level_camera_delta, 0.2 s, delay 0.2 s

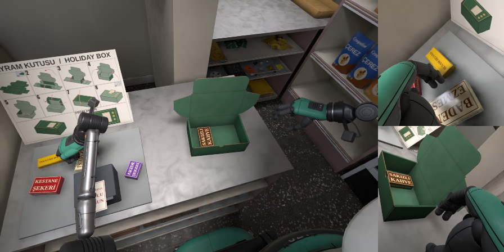R 365 532 405, -25 96 15, -82 -29 50, 46, tips 15 17 124, 24 77 126, 6 77 125, -10 40 66, -21 39 60. L -349 640 319, 0 100 1, 99 0 15, 73, tips 15 -2 125, 24 -90 125, 6 -91 125, -10 -40 66, -21 -39 60. Base. Camera 696, 4 81 58, 100 -5 0

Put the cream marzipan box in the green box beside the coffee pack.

R500500500500500500501t500500500i500499500m500500500r500501499l500500500 L500524501500501500500t500500500m500500500r500499500l500500500 B500500500
